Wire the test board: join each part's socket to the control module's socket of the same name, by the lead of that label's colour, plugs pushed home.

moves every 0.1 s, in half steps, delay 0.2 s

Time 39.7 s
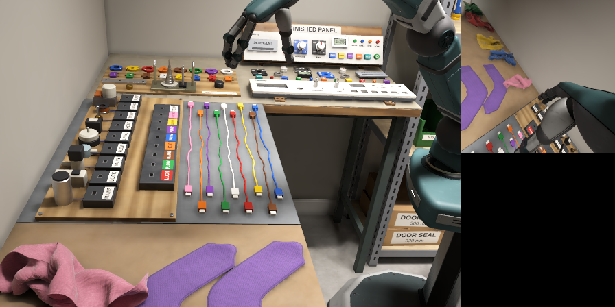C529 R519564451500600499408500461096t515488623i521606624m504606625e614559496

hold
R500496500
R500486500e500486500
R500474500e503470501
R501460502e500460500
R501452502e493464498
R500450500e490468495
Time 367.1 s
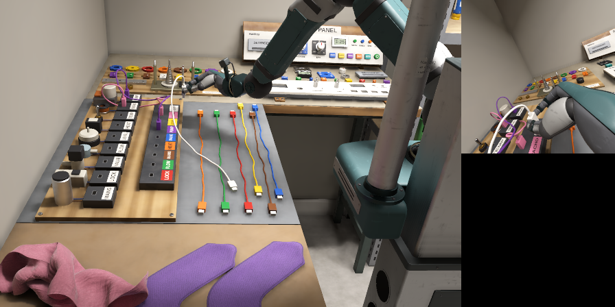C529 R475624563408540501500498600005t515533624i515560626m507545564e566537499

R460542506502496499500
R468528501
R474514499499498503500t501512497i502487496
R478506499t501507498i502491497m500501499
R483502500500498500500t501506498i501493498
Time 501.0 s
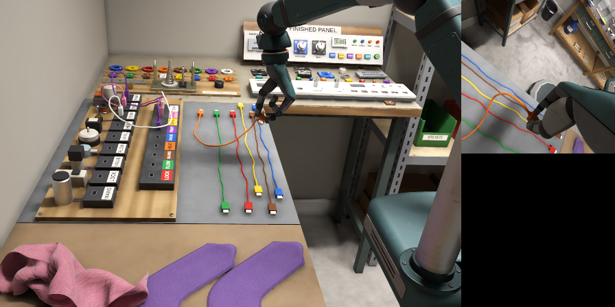C529 R529619509451587488587548489005t516533624i516561625m507545565e583528450

hold
R496500500503496503500
R485500499510490509500
R470500500517482517500
R458500501524474525500
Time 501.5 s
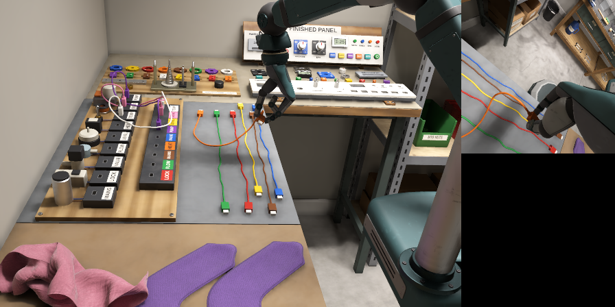C529 R528619509449585489586551493006t516533625i516561625m507545565e583527449

R451500499530468529500t500507498
R447500500534466528500t500508497i501492498m500500499
R447500500536468527500t500510497i501490498
R445502501538468527500t501511497i502489497
R445502501538468527500t500512496i502487496m500500499
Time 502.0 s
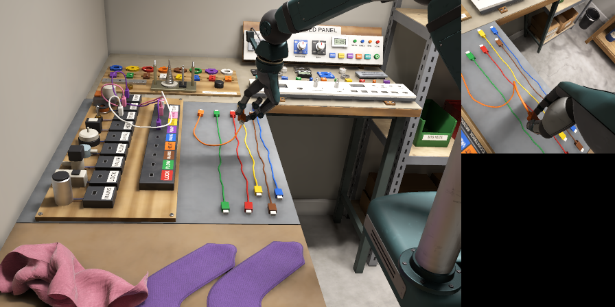C529 R515619509434575493571565527005t516533624i515562625m507545564e585522444

R447502500539468526500t501513496i503486495
R447506500541470525500i502486495
R449508502543472525500
R449512502544472522500
R451514501544474522500
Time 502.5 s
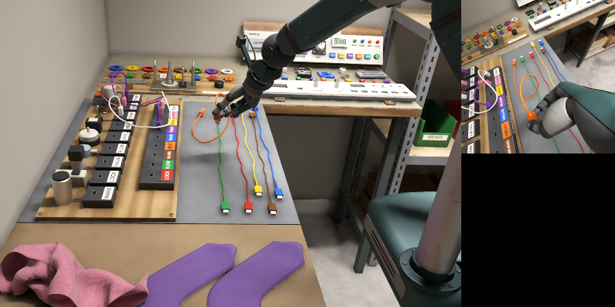C529 R500619510419559496541561567005t515533624i516561625m507545563e584521440

R451516501546476521500
R453516500548478521500
R453516500548480521500
R451516501548482521500
R456516501546486519500
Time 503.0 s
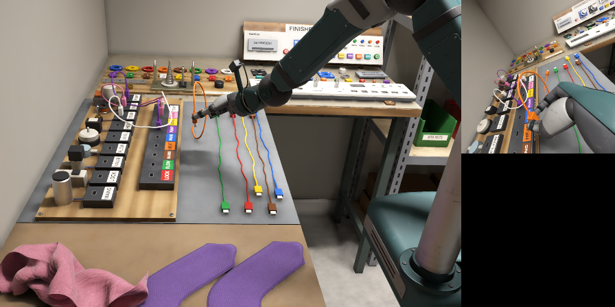C529 R487622510410544498513531594005t515533624i515561625m507545563e577527443

R464514500540490515500
R474508499528492511500
R489504498513496506500
R498502501503500503500t501509497i502491497
R503500501t500505498i501494498
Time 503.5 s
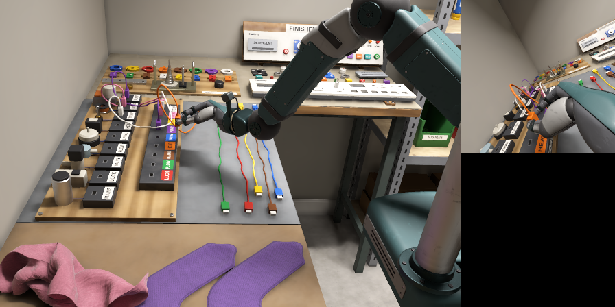C529 R477625510405532501500498600005t515533624i515561625m507545563e568539448

hold
Rm500500501
hold
R500500500
R497502499
R491512499
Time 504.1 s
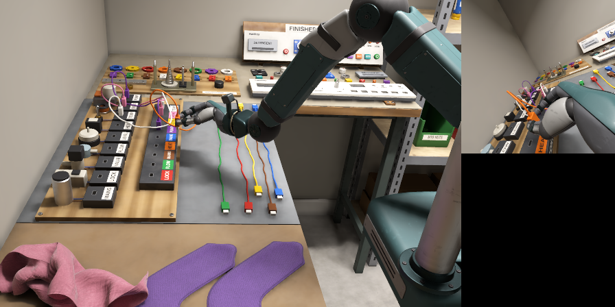C529 R477625510405532501501498600006t515532624i516561625m507545564e567540449

R480526499500498500500
R470540498498498501500
R463544499499496503500
R463536499
R470522498500498500500
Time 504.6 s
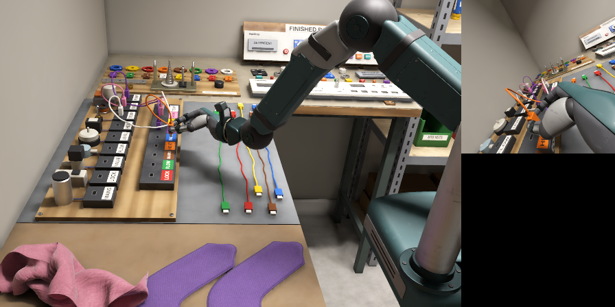C529 R472631510405531499499499600006t515532624i516561625m507545564e564545450

R476510498498498501500
R480504499
R485502499500498500500
R489502500
R494500500
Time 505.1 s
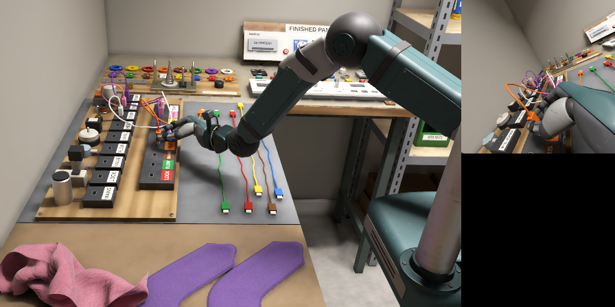C529 R464636509405530497496499600006t515532624i516561625m507545564e559553450

hold
hold
hold
R502500499499500498500
R502504499
hold
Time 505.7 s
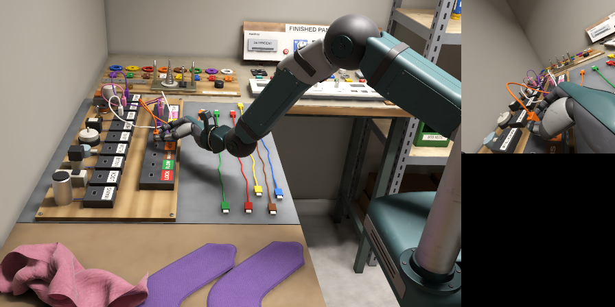C529 R463636509405531496496499600006t515532624i516561625m507545564e559554450

R500504500t502507499i501495499
R500504500
R500504500
R500504500
hold
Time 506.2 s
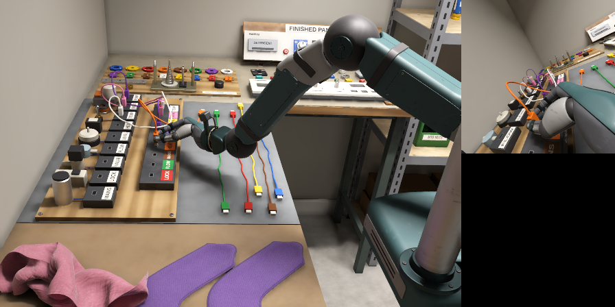C529 R463637509405531496496500600005t516533624i516562626m507545564e559554451

R500500500500500496500t500505499i501493498
R500500500500498494500
hold
R500500500499500498500
R500502500
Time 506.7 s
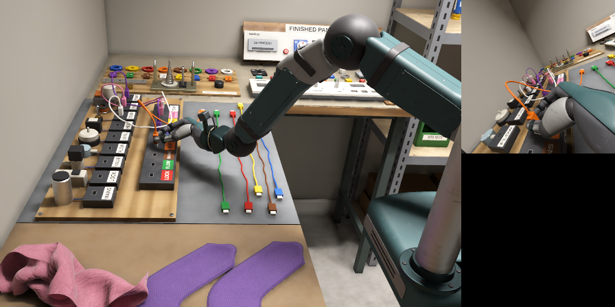C529 R463638509406534496496500600006t516532625i516561625m507545564e559554450

R500504500
hold
Rt500508498i500492498
Rt500509497i501491497
Rt500511497i501490497m500500499
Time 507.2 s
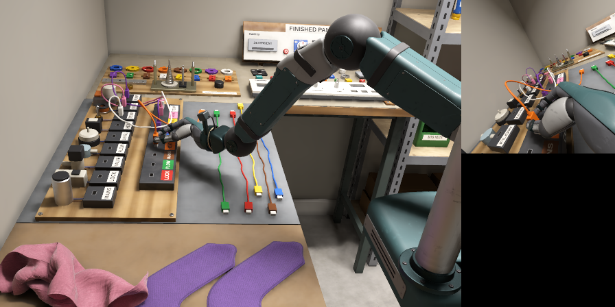C529 R463638509406534496496500600006t516532625i516561625m507545564e559554450

Rt500513495i502486495
R500504500t501516494i503484494
hold
R500506500
R499508498t500516495
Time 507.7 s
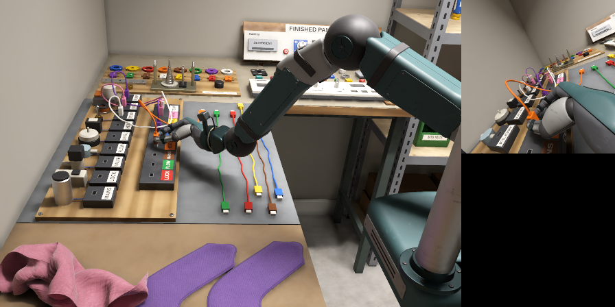C529 R463638509406534496496500600004t516533624i516561625m507545563e559554451

hold
R500508500
R500508500
R499508498
R499508498
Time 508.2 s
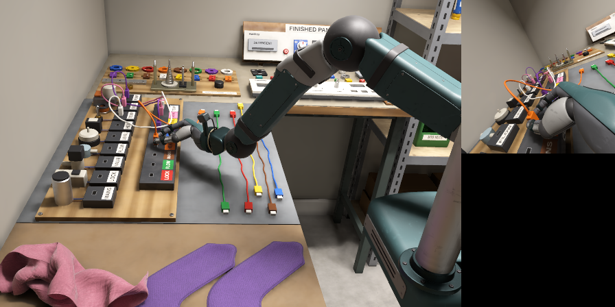C529 R463639509406534496496500600004t516533624i517561625m507545563e558555451

R500508500
hold
R500508500
hold
hold
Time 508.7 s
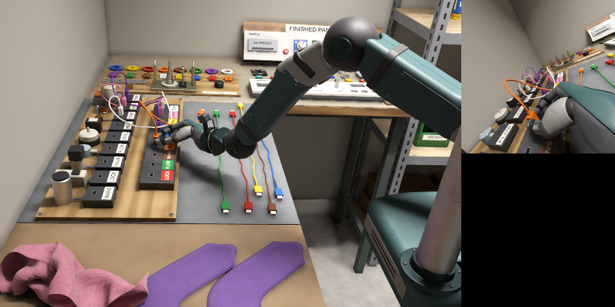C529 R463639509406534496496500600004t517533624i517561625m507545563e558555451

R500502500t500508498i500492498
R500498500t499500500i500499500
R500498500t500498500i500502500
Rt500496500i500504500
Ri500503500
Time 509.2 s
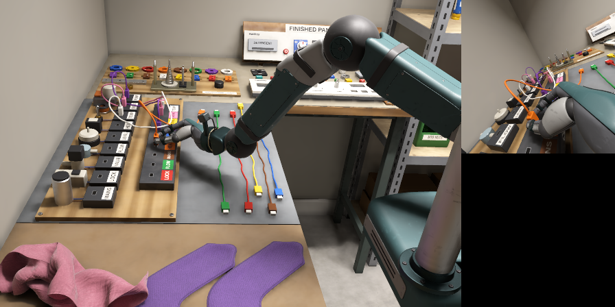C529 R463639509406534496496500600006t516532624i517562626m507545563e559554451

R500498500
R500488500t500498500i500501500m500499505
R498480501t499498500i499501500m500498507
R497476499i499501500m500498507
R497478499i499501500m499500506
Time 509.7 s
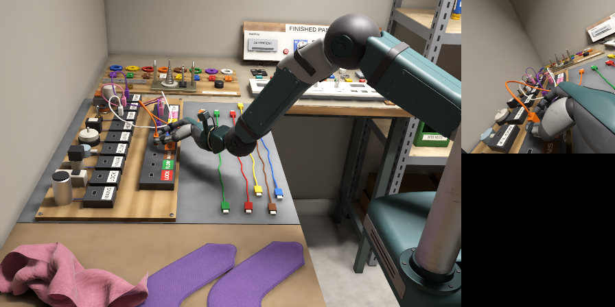C529 R463637509406534496496500600011t516528624i517565626m507544566e559554450

R498486501m499500502
Rm500500502
R500498500m500501502
Rm500501502
Rt500505500i500494500
hold
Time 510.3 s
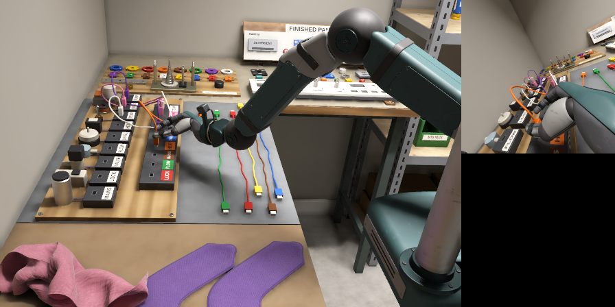C529 R463634509406534496495500600013t515527624i516567626m506543574e560551449

Ri500494500
Rt500504500i501494500
Ri500495500
Rt500504500
Rt499500500i500498499
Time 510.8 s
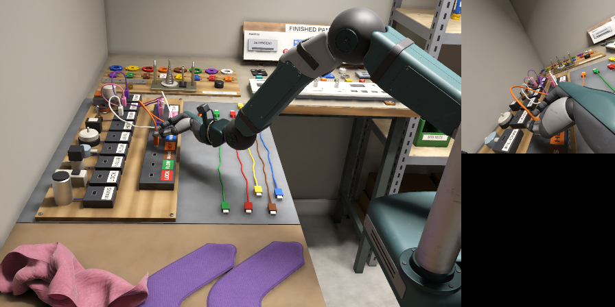C529 R463634509406534496495500600003t516533624i516558626m506544574e560551449

Rt500505499i501494498m500500499
Rt500502500i500501500m500500501
Rt500504499i500496499m500499500
Rt501508497i502491497m500500497
R500500500t500505498i501494498m500500497
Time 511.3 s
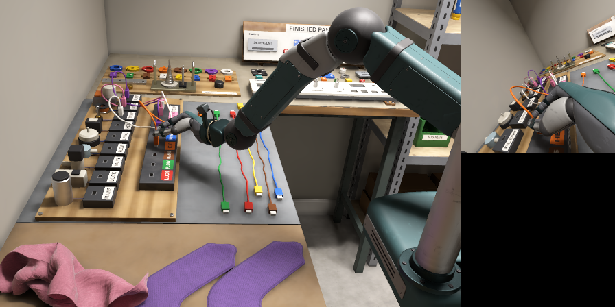C529 R463634509406534496495500600000t515537624i516555625m506544574e560551449

Rt500503499i500497499m500500497
R500502500m500500497
R500506500m500500497
R500512500m500500497
R500516500t500504499
R500522500t500505499i501496499m500501498
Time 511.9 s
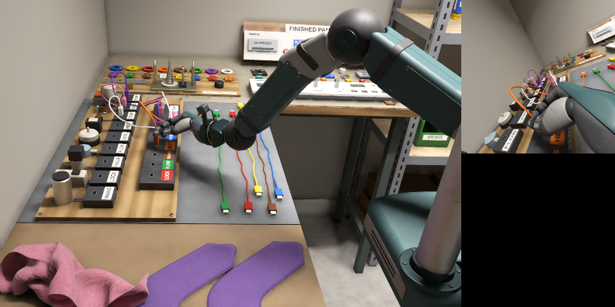C529 R463634509406534496495500600000t516537624i517553625m506544569e560551450

R500526500t499506498i501495498m500501498
R502528499499500498500t498507498i501494498m500500497
R502526499m500500497
R501528497
R501530497
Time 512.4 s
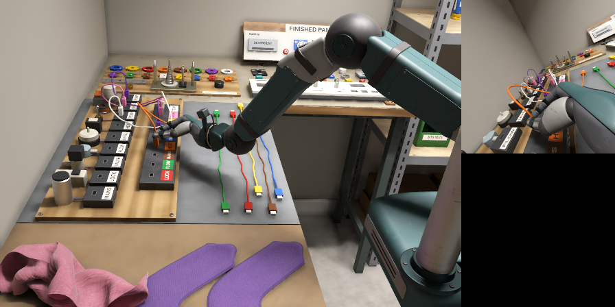C529 R463636509406533496496499600000t518537624i517553625m506545566e559554450

R499530498
R499528498
R499524498
R499518498
R499508498t497505498i500495498
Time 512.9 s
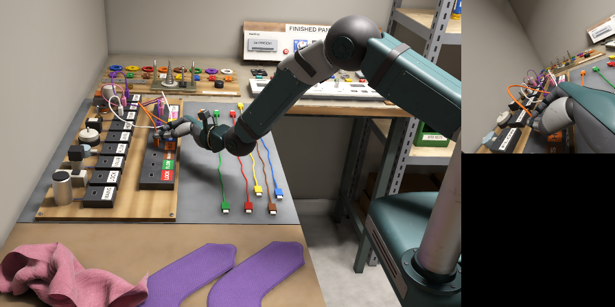C529 R463636510405532496496498600000t519537624i517553625m506545564e559554451

R499500498
R499500498
Rt498507498i501493498
R501502497t499509498i502491497
Rt499509497i502490496
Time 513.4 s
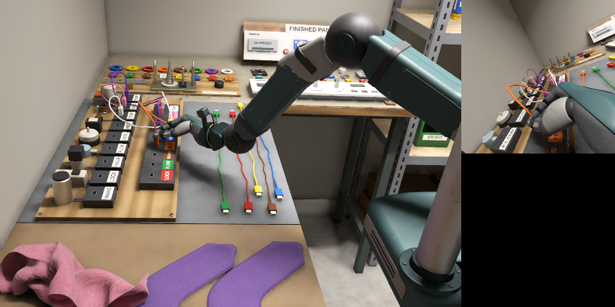C529 R463636509406534496496500600000t518538624i517554625m506545564e559553450

R499502498i501490496
R499500498t498504498i500495498m500500502
R500498500t498496500i499505500m500498504
Rt498491500i499511500m500499506
Rt498490501i499511500
R500498500m500500503
R500496500m500500502
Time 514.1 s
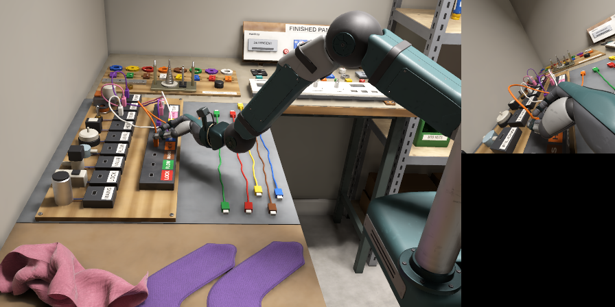C529 R463636509406534496495500600007t516531624i516563625m506543569e559552450

Rt500499500m500500502
Rm500500502
Rm500500502
Rm500500502
R502498499t500499500i500501500
R506496500
R515490501500502500500t500499500
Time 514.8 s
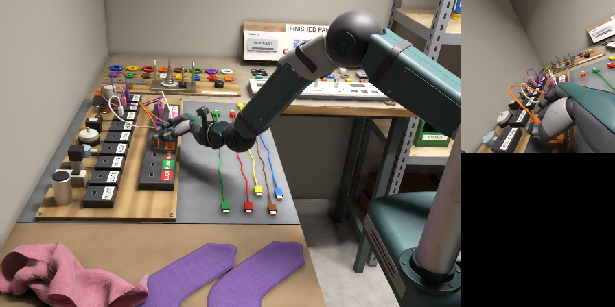C529 R463635509406534496495500600012t515528624i516567625m507543573e559552450

R526484501
R534474500500504500500m500500501
R550454497500504500500
R564432494500506500500
R570412487501504497500
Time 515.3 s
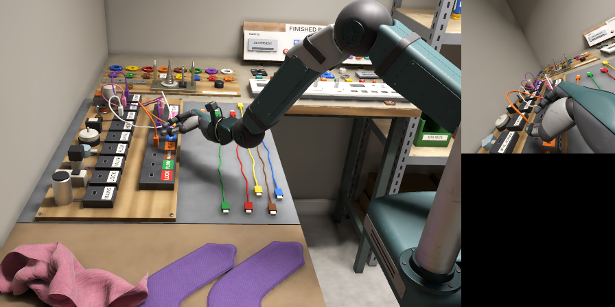C529 R469631509406534498498500600013t515527624i516567625m507543574e562547449

R568400483506502493500
R555414493518496474500
R537440503532488454500
R517468513539480445500
R505488519543476442500
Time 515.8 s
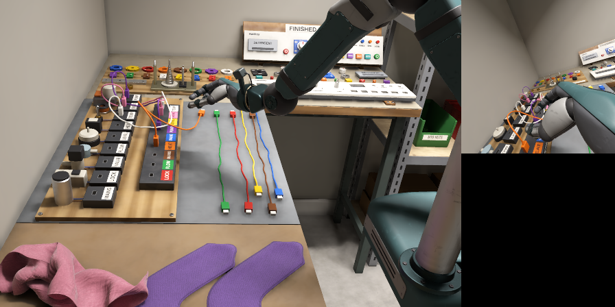C529 R486609508411546502497490599013t515527624i516567625m507543574e577526442

R499498522542472440500
R499500520540470441500
R501500519539468443500
R501502519537466444500
R499504520537462444500
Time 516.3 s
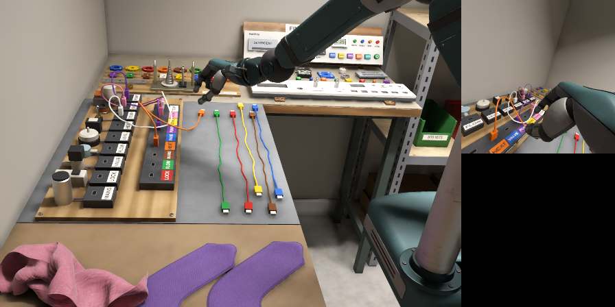C529 R489608513450586511457464583013t515527624i516567625m507543574e583521439

R499504520536460446500
R500504517534458447500
R502506516534456447500
R502506516533454450500
R502506516531454452500
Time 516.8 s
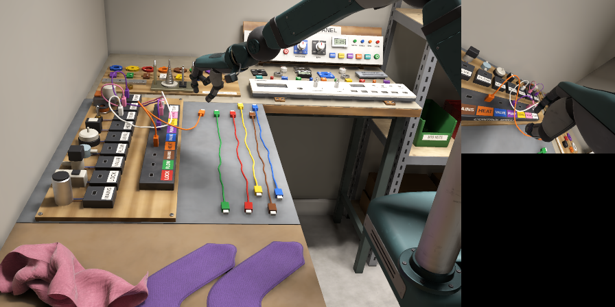C529 R490610519486595528419473551013t515527624i516567625m507543574e581523441

R501506515525458459500
R502504512519468470500
R502504506511482483500
hold
R500500500
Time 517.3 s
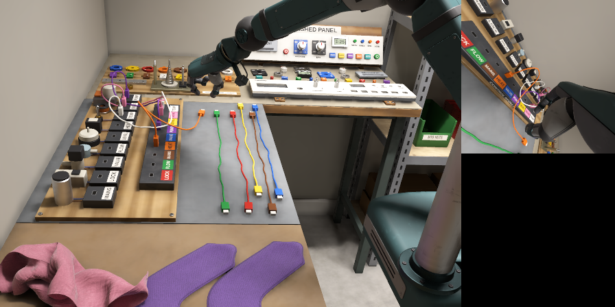C529 R491611523506587549401499515013t515527624i516567625m507543574e577527443

R500498500500500500500
hold
B501500500
B507500500
B519500500
B533500501
R500504506 B545500501
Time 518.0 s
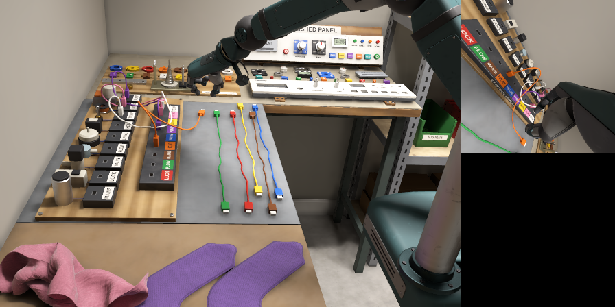C529 R491611524507586550401500514013t515527624i516567625m507543574e577527444

B554500501
B559500501
B562500501
B561500501
B557500501
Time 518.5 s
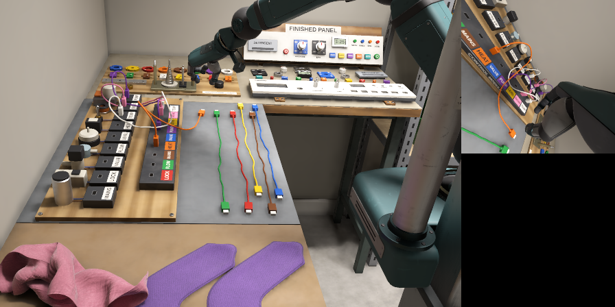C529 R489611552507587550401500513013t515527624i516567625m507543574e575527475

B549500501
B538500501
B526500500
B512500500
hold
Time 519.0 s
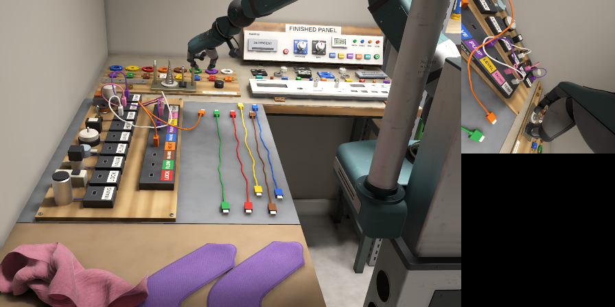C529 R487611576506587549401500513013t515527624i516567625m507543574e573527497

hold
hold
hold
hold
hold
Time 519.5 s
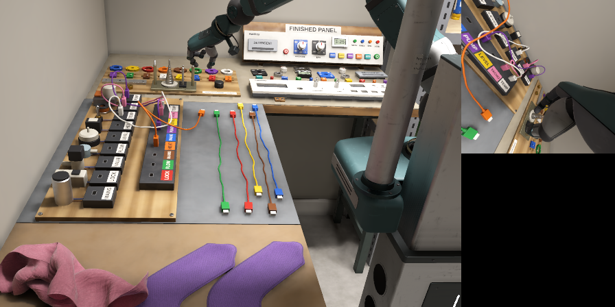C529 R487611579506587550401500513013t515527624i516567625m507543574e573527500

hold
hold
R500550500
R502600499
R500624500
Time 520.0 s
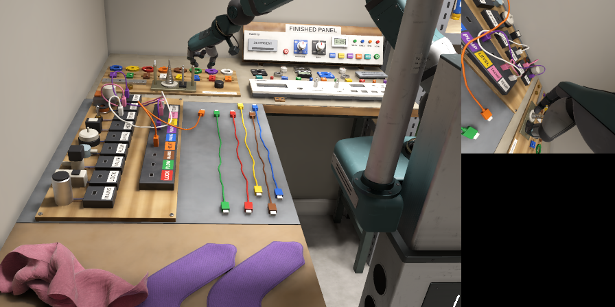C529 R487612579506586550401500513013t515527624i516567625m507543574e573527500

R499614498
R501570497
R501524497
hold
hold
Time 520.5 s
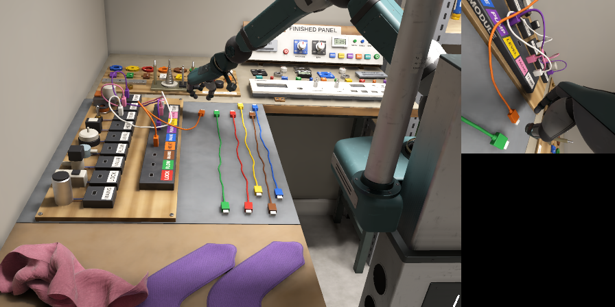C529 R487637579506587550401500513013t515527624i516567625m507543574e566537506

hold
hold
R499510498
R499522496
R498534494498500501500
R500538494
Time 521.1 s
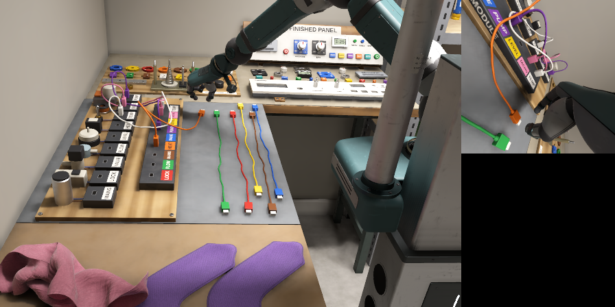C529 R487639578506587550401500513013t515527624i516567625m507543574e566538506

R499532496
R499526498
R499520498
R500516500
R500512500
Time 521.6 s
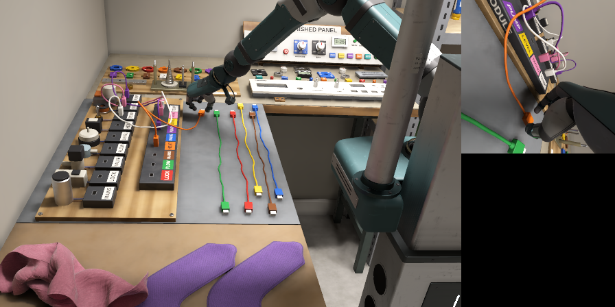C529 R486647577506587549401500513013t515527624i516567625m507543574e563542508

R502508499
R502504499
hold
Rt500499500
hold
Rt500504500i500496500
